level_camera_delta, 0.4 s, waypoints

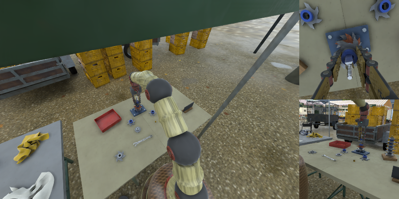R -119 713 672, -1 100 0, -91 -1 -42, 32. Base. Camera 856, 0 71 70, 100 0 0

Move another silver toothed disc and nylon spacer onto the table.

R507382489500500500468 B500500500
